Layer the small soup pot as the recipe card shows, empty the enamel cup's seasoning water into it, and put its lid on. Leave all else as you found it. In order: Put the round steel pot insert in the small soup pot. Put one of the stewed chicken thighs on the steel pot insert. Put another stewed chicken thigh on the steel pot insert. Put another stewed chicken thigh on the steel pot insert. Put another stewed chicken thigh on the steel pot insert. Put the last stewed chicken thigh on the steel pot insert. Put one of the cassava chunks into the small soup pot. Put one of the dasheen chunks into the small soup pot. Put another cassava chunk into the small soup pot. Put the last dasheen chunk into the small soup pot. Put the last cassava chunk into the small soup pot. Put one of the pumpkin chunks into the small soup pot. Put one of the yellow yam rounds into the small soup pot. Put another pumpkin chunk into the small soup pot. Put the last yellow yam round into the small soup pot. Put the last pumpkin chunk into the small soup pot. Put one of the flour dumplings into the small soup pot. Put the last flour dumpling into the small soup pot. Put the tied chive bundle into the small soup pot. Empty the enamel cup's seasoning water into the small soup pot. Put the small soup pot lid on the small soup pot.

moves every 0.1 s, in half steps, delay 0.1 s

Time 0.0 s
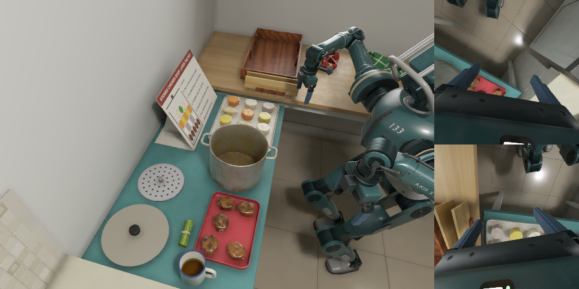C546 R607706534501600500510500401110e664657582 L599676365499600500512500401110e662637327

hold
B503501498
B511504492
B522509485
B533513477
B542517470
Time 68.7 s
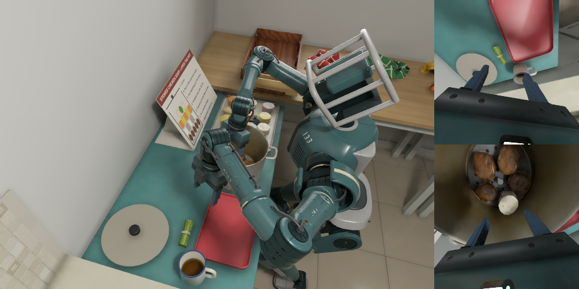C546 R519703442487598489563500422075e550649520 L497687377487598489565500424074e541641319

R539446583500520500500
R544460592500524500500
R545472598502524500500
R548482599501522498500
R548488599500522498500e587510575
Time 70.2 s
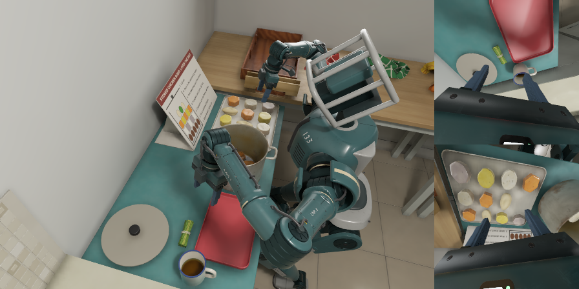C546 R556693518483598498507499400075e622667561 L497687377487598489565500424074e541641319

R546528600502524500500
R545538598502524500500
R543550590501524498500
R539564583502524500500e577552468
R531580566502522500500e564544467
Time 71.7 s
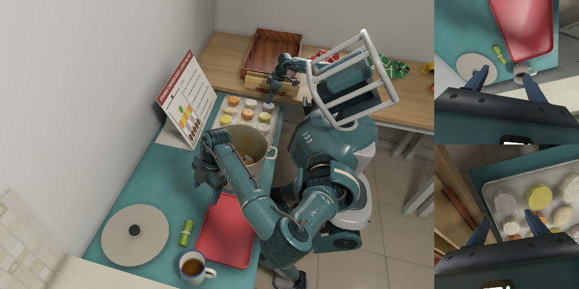C546 R572726549483598504475500403075e655686549 L497687377487598489565500424074e541641319

R503556497
R501546498
R501534498500500500495e505504497
R502520500
R500510500500500500495
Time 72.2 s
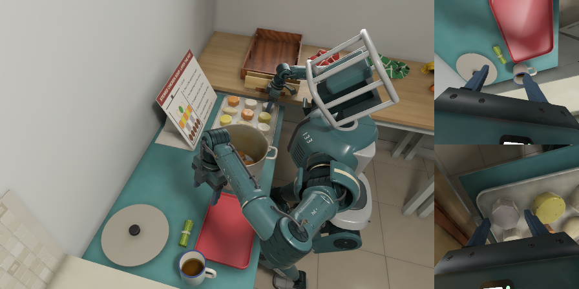C546 R572737548484599504475500403070e656686548 L497687377487598489565500424074e541641319

R500504500500500500495
R500502500500500500495
R500500500500500500495
R500500500500500500495
R500500500500500500495
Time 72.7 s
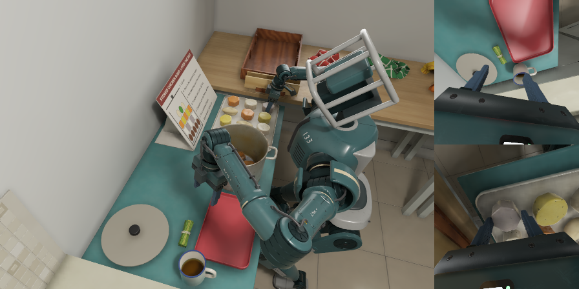C546 R572738548483599504475500403058e656686548 L497687377487598489565500424074e541641319

R500500500500500500495
hold
R500500500500500500495
hold
R500500500500500500495
R500500500500500500504
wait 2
R500474500
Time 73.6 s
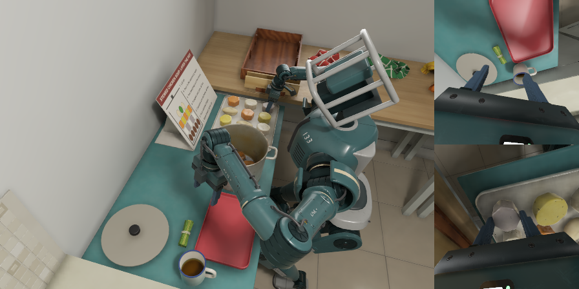C546 R572738548483599504475500403054e657686548 L497687377487598489565500424074e541641319

R498446499
R494418491502502500500e485502512
R490400484502504500500e468498520
R482392471500506500500e454486530
R476396461500506500500e439472536
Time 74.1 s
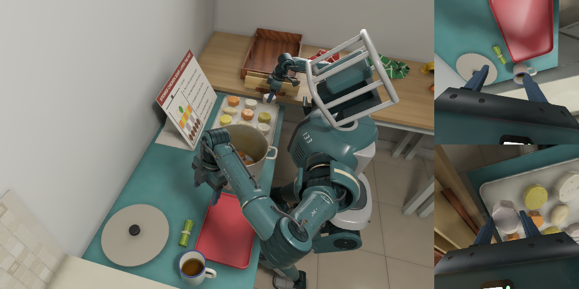C546 R570716545483598505473500404054e650685552 L497687378487598488565500424074e541641319

R468406448500506500500e427464539
R459414436498508500500
R452428423498508500500
R447440414498508500500
R446456408498506500500
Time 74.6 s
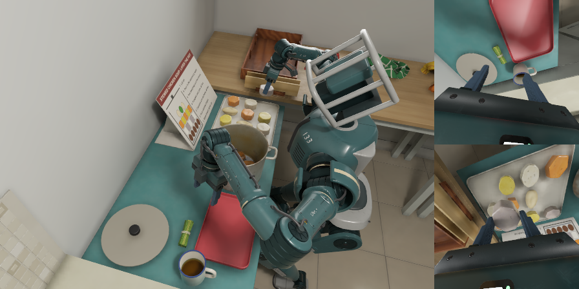C546 R561696530483598506467501406054e633675559 L497687378487598488565500424074e541641319

R443468405498506500500
R440478402498506500500e384430490
R440486400498508499500e385428477
R440494402498508500500e388436466
R440498402498506500500e390444456
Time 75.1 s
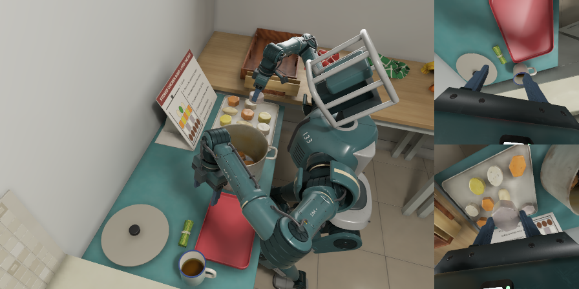C546 R544689502485599508460501408054e597653557 L497687377487598488565500424074e541641319

R440500400498506500500e391450445
R439502398498506500500e395456436
R440502400498508500500e401464428
R438500400498508500500e408470422
R438500400499506502500e414474414
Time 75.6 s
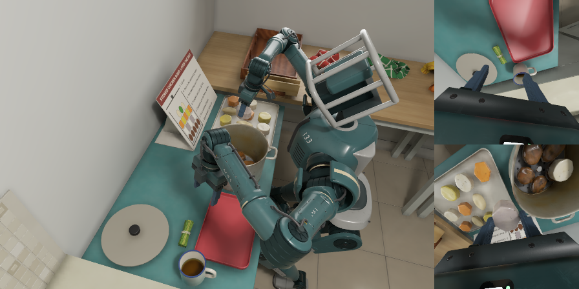C546 R530689479485599508454501411054e575643543 L497687378487598488565500424074e541641319

R438506402500506502500e422482412
R442522407498508500500e429494413
R448544418498508500500e440508424
R466574447
R481600474499504502500
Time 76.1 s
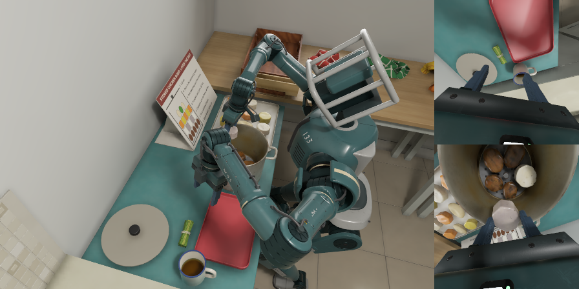C546 R516698454486599510449501414054e553641518 L497687377487598489565500424074e541641319

R492612492
R498610499
R502590500
R500564500
R500544500
